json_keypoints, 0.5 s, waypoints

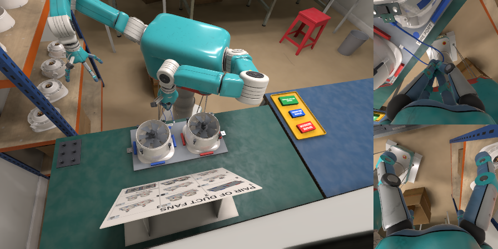R 369 -370 147, 0 0 -100, -35 -94 0, 126, tips 0 -85 115, 85 0 115, 0 85 115, -86 0 115. L 368 45 94, -3 -6 -100, 49 -87 4, 0, tips 0 5 125, 6 0 128, 0 -6 128, -6 0 127. Base. Camera 839 271 764, -52 -14 -84, -35 93 6
{"right": {"points": [369.4, -370.0, 267.3, 394.0, -301.0, 147.4, 343.5, -438.1, 147.1], "thumb": [0.0, -85.4, 115.4], "index": [85.4, 0.0, 115.2], "middle": [0.0, 85.2, 115.2], "ring": [-85.6, 0.0, 115.0]}, "left": {"points": [371.4, 52.1, 214.3, 372.9, 36.6, 94.9, 363.1, 54.0, 94.1], "thumb": [0.0, 5.2, 125.2], "index": [5.6, 0.0, 127.5], "middle": [0.0, -5.5, 127.5], "ring": [-5.6, 0.0, 127.5]}, "base": [0.0, 0.0, 0.000]}

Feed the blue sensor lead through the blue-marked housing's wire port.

{"right": {"thumb": [0.0, -85.3, 115.5], "index": [84.6, 0.0, 115.3], "middle": [0.0, 85.8, 115.7]}, "left": {"points": [399.1, 54.4, 215.2, 364.0, 36.2, 101.5, 362.4, 56.2, 100.6], "thumb": [0.0, -10.8, 115.5], "index": [-20.9, 0.0, 112.8], "middle": [0.0, 20.8, 112.8], "ring": [20.9, 0.0, 112.8]}, "base": [-0.1, 0.0, 0.000]}
